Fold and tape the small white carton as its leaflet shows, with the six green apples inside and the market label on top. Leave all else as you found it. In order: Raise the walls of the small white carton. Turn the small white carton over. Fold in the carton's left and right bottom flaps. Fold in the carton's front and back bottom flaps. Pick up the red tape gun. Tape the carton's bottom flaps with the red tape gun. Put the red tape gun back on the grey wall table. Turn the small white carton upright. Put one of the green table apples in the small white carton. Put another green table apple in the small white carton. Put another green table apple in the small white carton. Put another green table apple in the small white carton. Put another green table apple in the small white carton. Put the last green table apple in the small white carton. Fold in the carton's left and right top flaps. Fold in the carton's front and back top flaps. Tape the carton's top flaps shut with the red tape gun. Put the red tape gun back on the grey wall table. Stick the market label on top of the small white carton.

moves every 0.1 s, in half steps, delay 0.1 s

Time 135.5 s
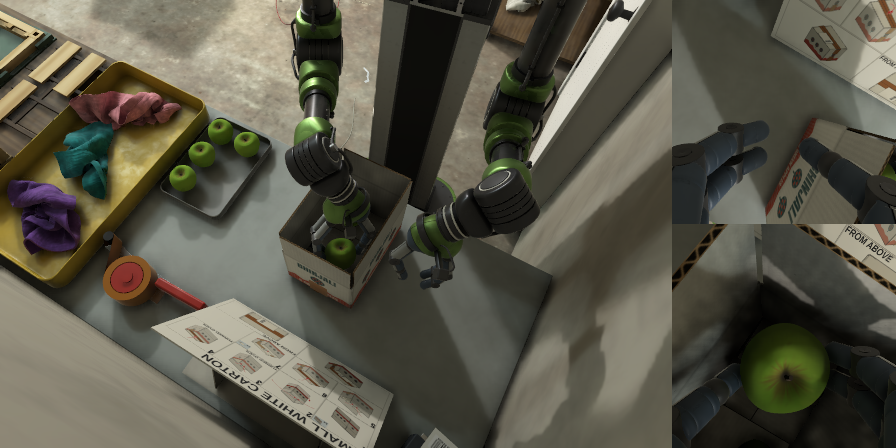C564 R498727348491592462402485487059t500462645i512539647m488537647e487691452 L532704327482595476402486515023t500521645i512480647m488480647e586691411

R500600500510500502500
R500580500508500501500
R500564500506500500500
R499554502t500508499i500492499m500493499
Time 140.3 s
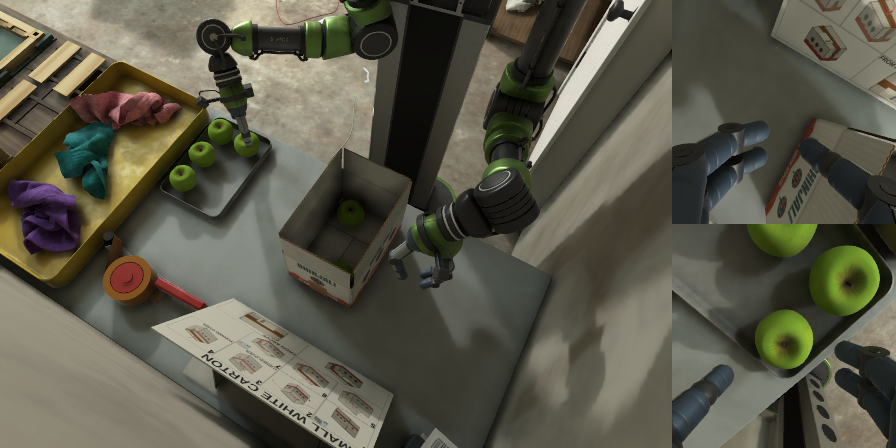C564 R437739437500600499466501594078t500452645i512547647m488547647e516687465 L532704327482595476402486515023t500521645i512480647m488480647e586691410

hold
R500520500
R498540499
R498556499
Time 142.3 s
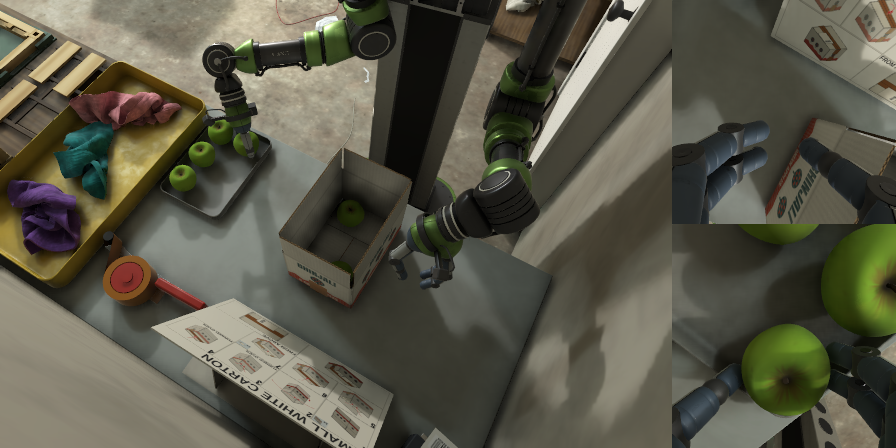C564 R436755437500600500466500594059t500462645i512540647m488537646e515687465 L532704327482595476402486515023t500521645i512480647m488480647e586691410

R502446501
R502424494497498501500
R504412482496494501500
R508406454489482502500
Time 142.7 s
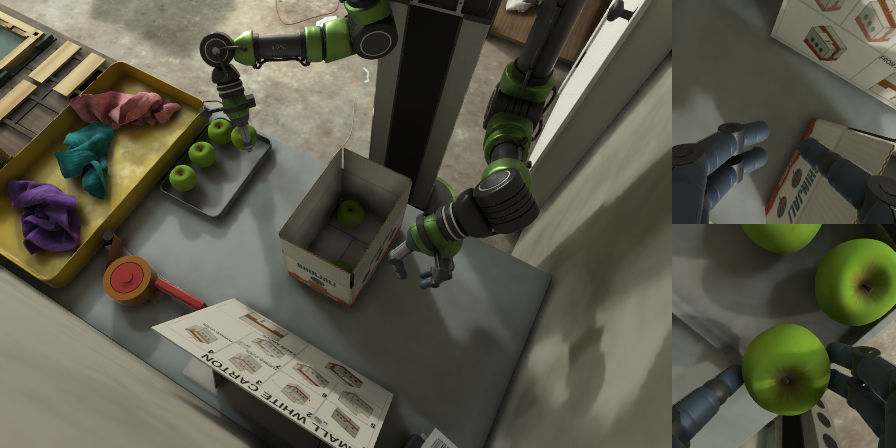C564 R437746437500600499465501594059t500462645i512540647m488537647e516687465 L532704327482595476402486515023t500521645i512480647m488480647e586691410

R513404424483468505500
R521406401478456507500
R531408390478450509500
R541410387476446513500
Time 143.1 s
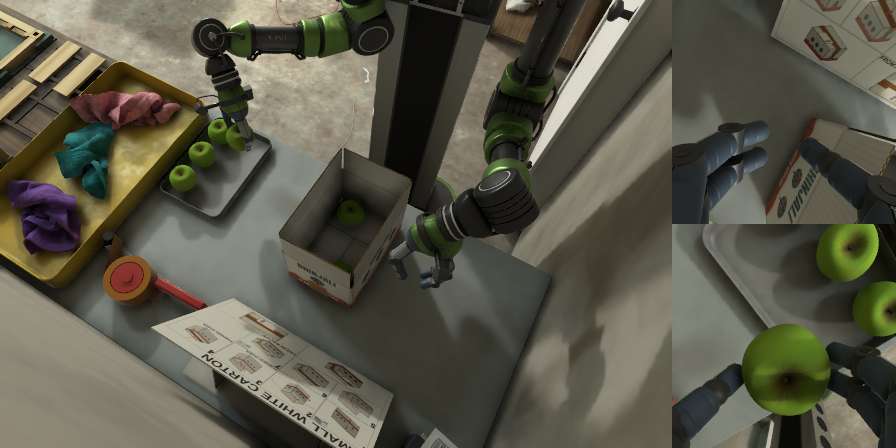C564 R439729423497599489447507584059t500462645i512540647m488537647e513688469 L532704327482595476402486515023t500521645i512480647m488480647e586691410

R551412389476444515500
R559414389474442518500
R566416392475440523500
R575420393473438527500
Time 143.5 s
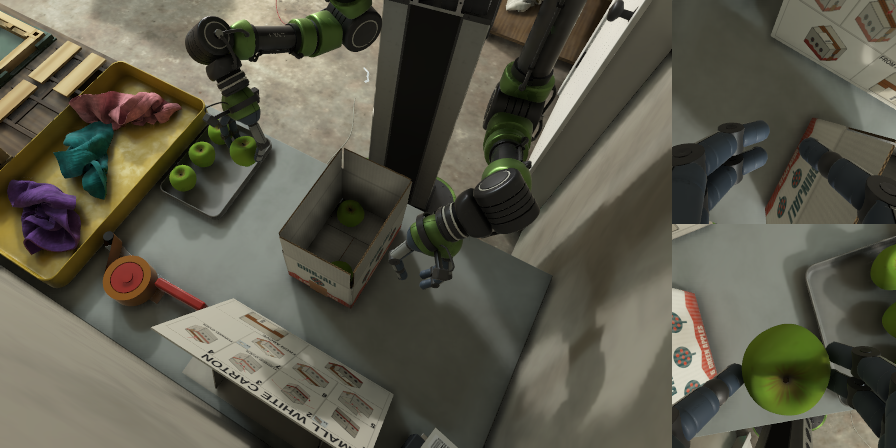C564 R446715405494597476424511564059t500462645i512540647m488537647e506689473 L532704327482595476402486515023t500521645i512480647m488480647e586691410

R580424395473438528500
R586430397473440528500
R590436396474440531500
R599444397474442531500
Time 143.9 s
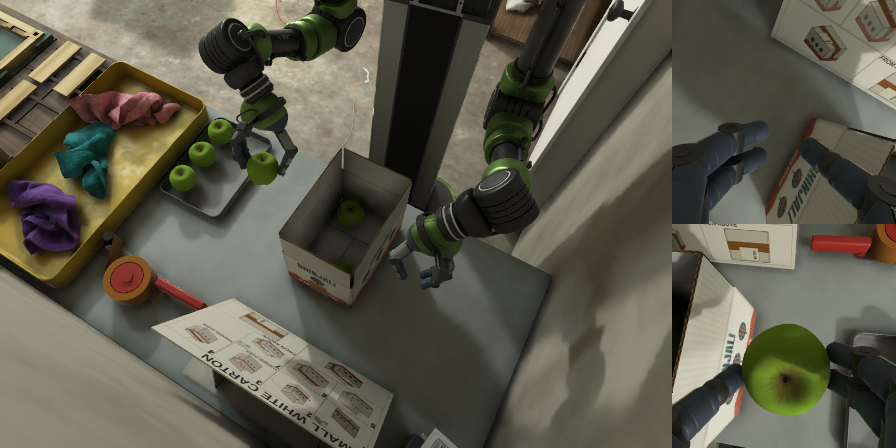C564 R461700383489590457403501526059t500462645i512540647m488537647e497691473 L532704327482595476402486515023t500521645i512480647m488480647e586691411

R604454399474442531500
R613468405477444528500
R615482410480446527500
R612498419485452524500
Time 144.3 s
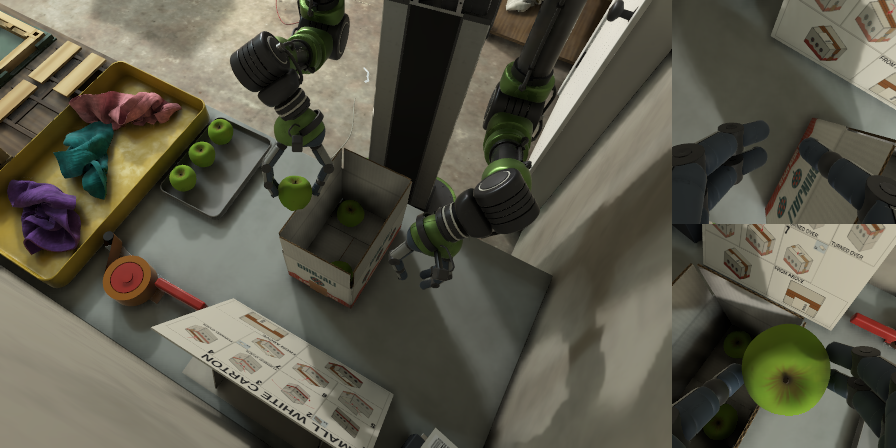C564 R477693367490582443401485496059t500462645i512540647m488537647e489692467 L532704327482595476402486515023t500521645i512480647m488480647e586691411

R600516434491460520500
R566538458501474515500
R531558479509486512500
R502582494516496510500
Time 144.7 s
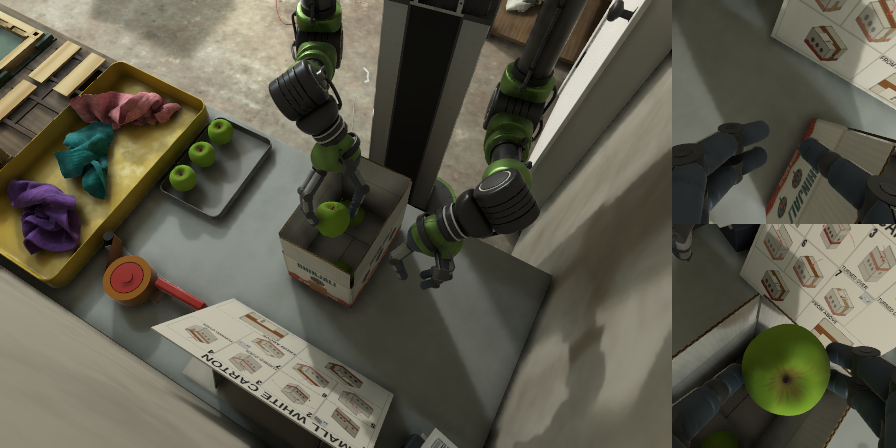C564 R495697353494578438408471472059t500462645i512540647m488537647e487692458 L532704327482595476402486515023t500521645i512480647m488480647e586691411

R486602503519502511500
R481614506521504512500
R479616505523504513500
R479616505523504513500
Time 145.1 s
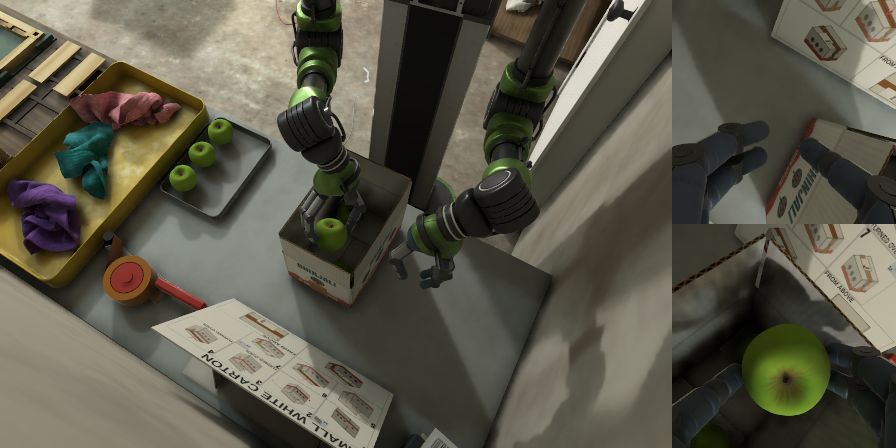C564 R493715353488584447410468469059t500462645i512540647m488537647e487692459 L532704327482595476402486515023t500521645i512480647m488480647e586691411

R479614505523506513500
R481614506523506513500
R481610506523506513500
R483592505519504511500
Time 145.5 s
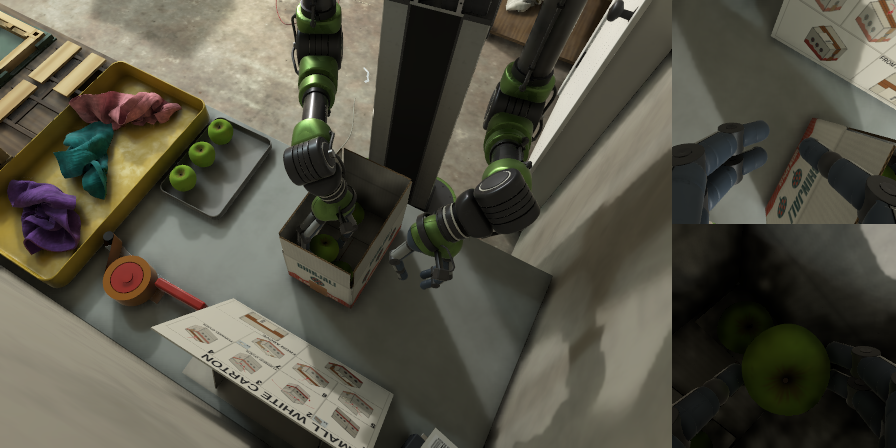C564 R489736354480590461412466467059t500462645i512540647m488537647e487692457 L532704327482595476402486515023t500521645i512480647m488480647e586691411

R488574504516502510500
R490560505512502507500
R492550504511502506500t500508499i500492499m500493499
R495532502t500503500i500497500m500498500
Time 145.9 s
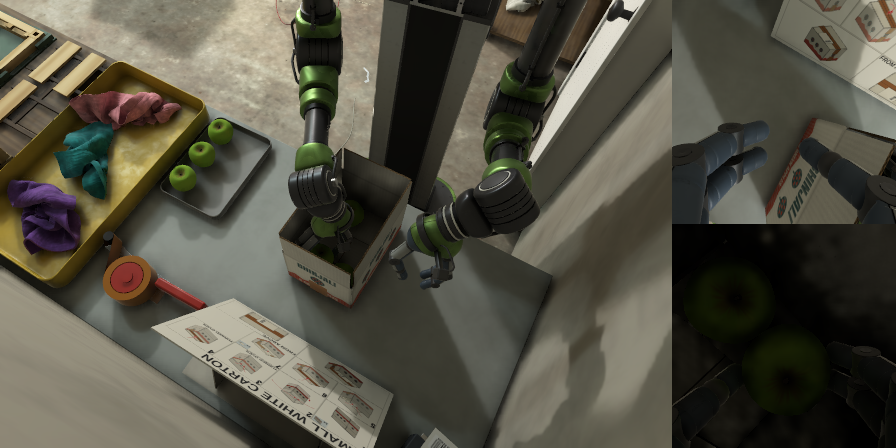C564 R487750355474592470413465466059t500462645i512540647m488537647e487691452 L532704327482595476402486515023t500521645i512480647m488480647e586691411

Rt500499500i500501500m500501500
Rt500498500i500502500m500502500
Rt500497500i500503500m500503500
Rt500496500i500505500m500504500
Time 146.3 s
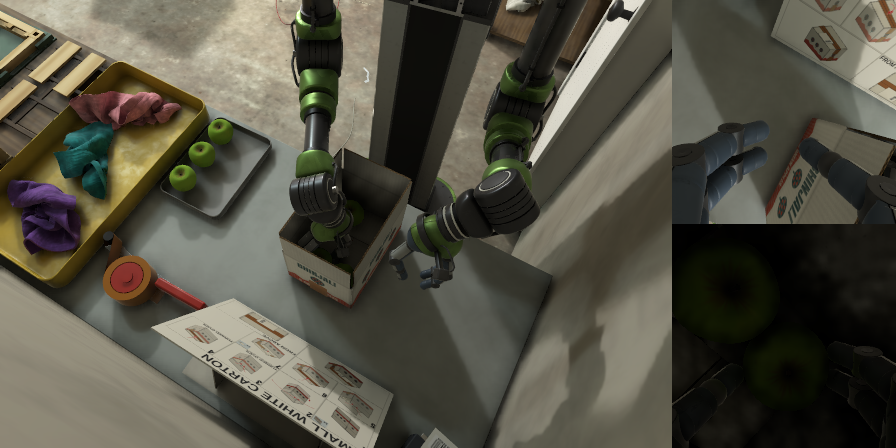C564 R486753355473592472413465465063t500460645i512541647m488539647e487691451 L532704327482595476402486515023t500521645i512480647m488480647e586691411

Rt500493500i500506500m500507500
Ri500503500
hold
hold
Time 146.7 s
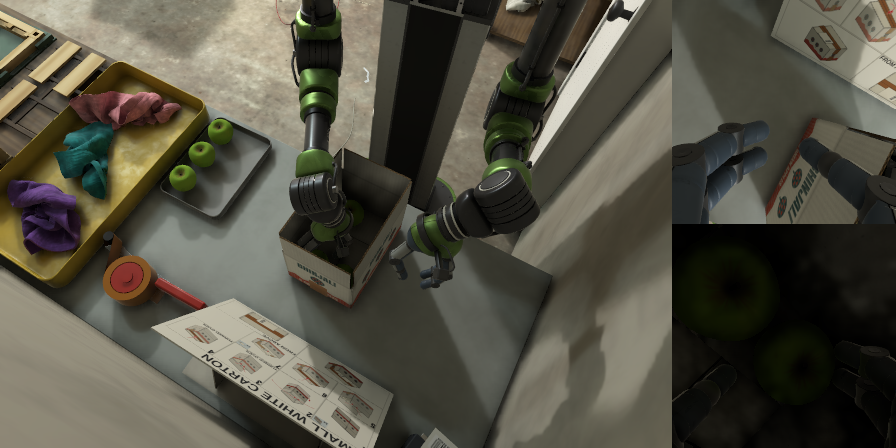C564 R486753355473592472413465465075t500454645i512547647m488545647e487691451 L532704327482595476402486515023t500521645i512480647m488480647e586691411

hold
hold
R506474502495500496500
R510444502489498494500
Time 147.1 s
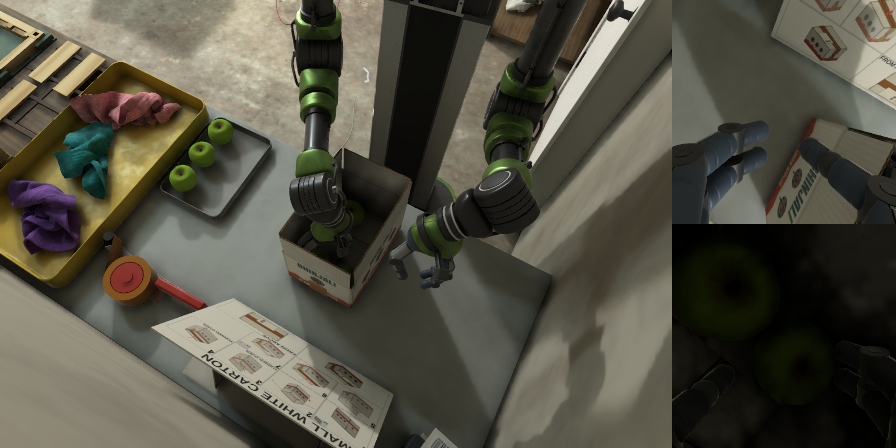C564 R486753355474592472413465465076t500453645i512547647m488546647e487691451 L532704327482595476402486515023t500521645i512480647m488480647e586691411

R517404500481496489500
R521376501475494487500
R523360500471494485500
R526356499471494485500
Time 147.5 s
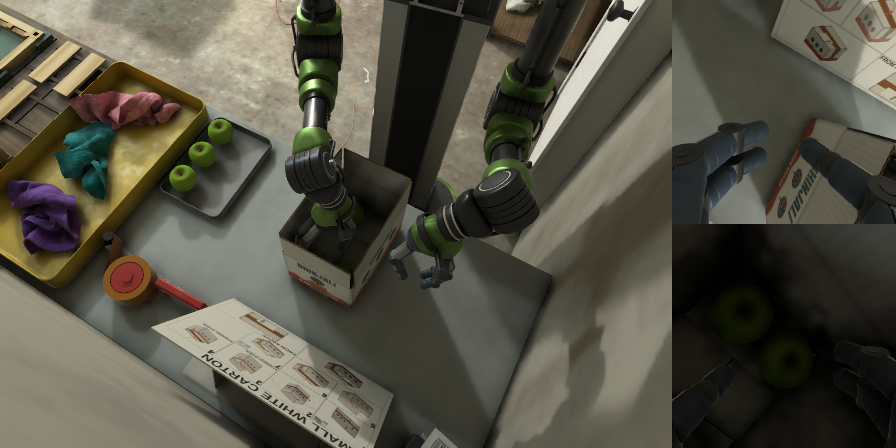C564 R489736354480590461412466467076t500453645i512547647m488546647e487692455 L532704327482595476402486515023t500521645i512480647m488480647e586691411

R526354499471494485500
R526356499471494485500
R522370499473496486500
R510390502478500486500t500499500i500501500m500502500
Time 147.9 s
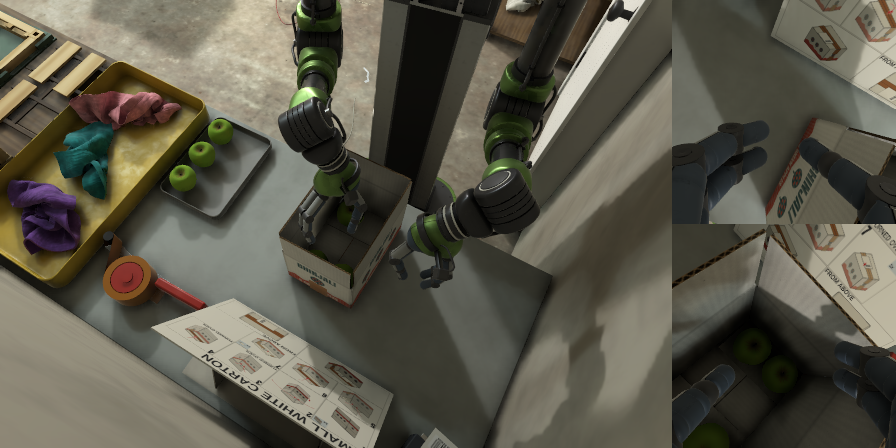C564 R494713354489584447410468469076t500453645i512547647m488546647e487692459 L532704327482595476402486515023t500521645i512480647m488480647e586691411

R480418510488512487500
R444444520497528486500
R406470536506548483500
R380492550514562479500
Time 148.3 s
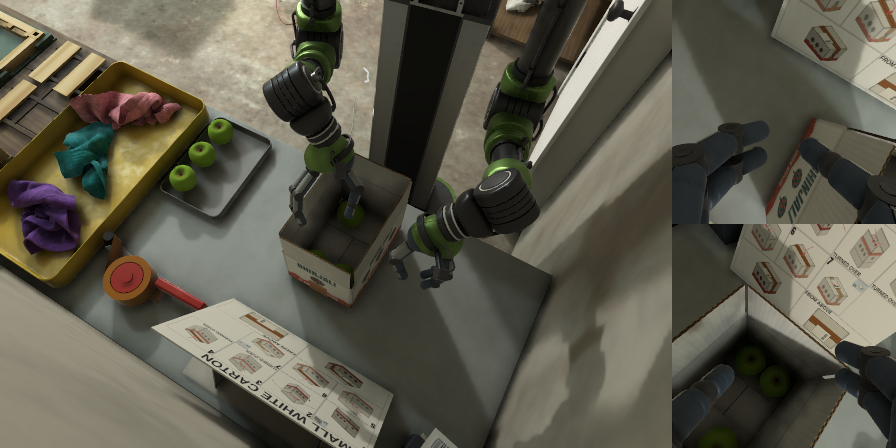C564 R489696355491580440405475481078t500452645i512547647m488547647e487692458 L532704327482595476402485515023t500521645i512480647m488480647e586691411

R369510563521568478500
R367524569524572475500
R372536573527572472500
R374546572530572470500
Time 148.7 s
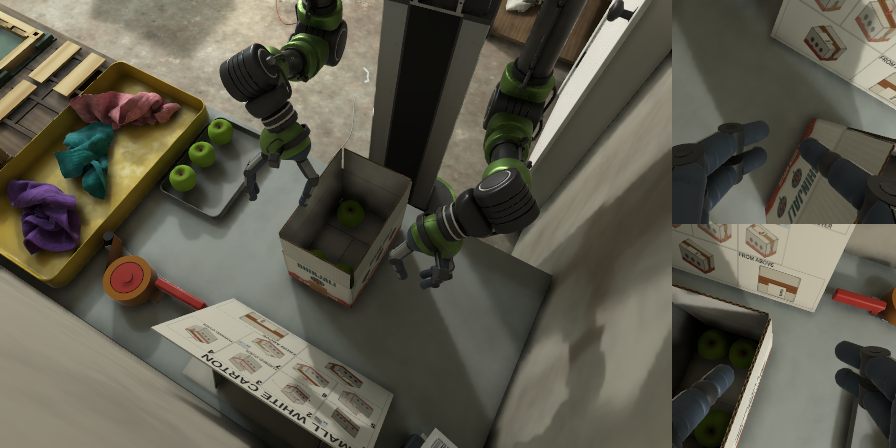C564 R466698366482588456402490520078t500452645i512547647m488547647e487692462 L532704327482595476402486515023t500521645i512480647m488480647e586691411

R376554572530570470500
R376560572530568470500
R377564571529566472500
R379566571528562474500
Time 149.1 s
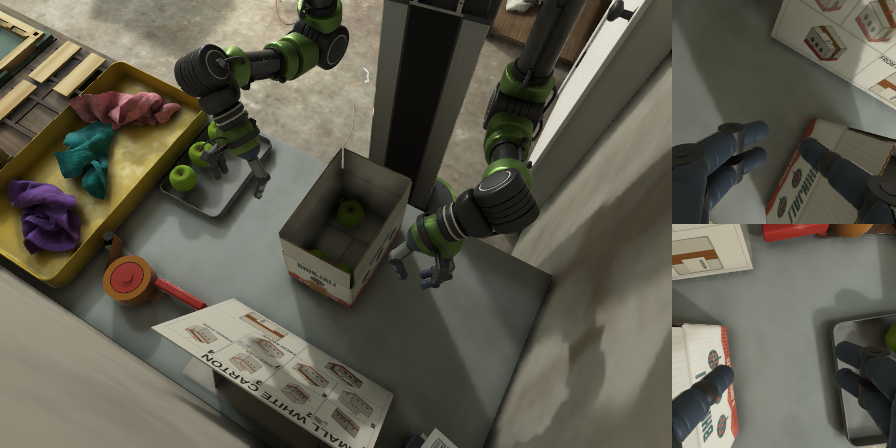C564 R444708380487597480418501558078t500452645i512547647m488547647e487692461 L532704327482595476402485515023t500521645i512480647m488480647e586691411

R379566571527558478500
R378566573524556481500
R380566574523552483500
R381568576522548487500
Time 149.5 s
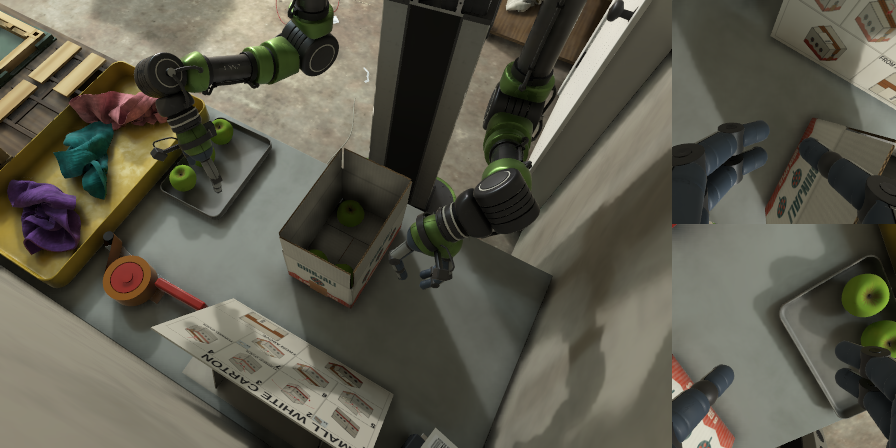C564 R422720393498600498444500583078t500452645i512547647m488547647e481691457 L532704327482595476402486515023t500521645i512480647m488480647e586691411

R387572578521544488500
R393574578520540492500
R418572564516530497500
R443564545511520500500
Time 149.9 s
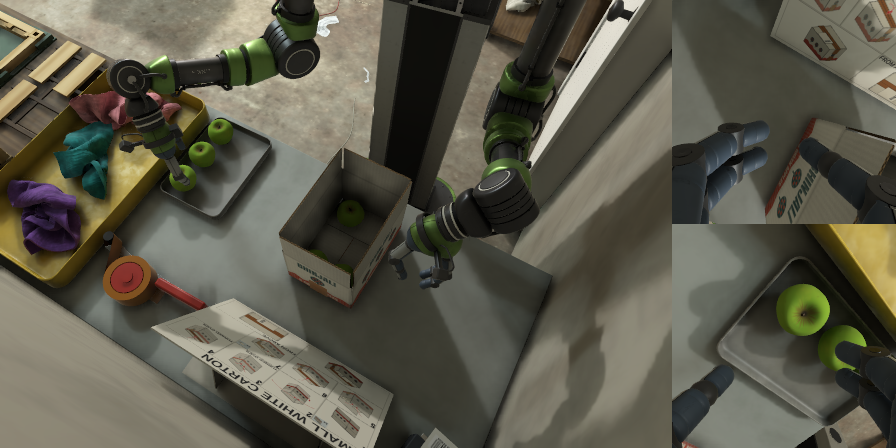C564 R403733407507599510468493594078t500452645i512547647m488547647e472690454 L532704327482595476402486515023t500521645i512480647m488480647e586691411

R472542524
R490520511504504501500
hold
hold
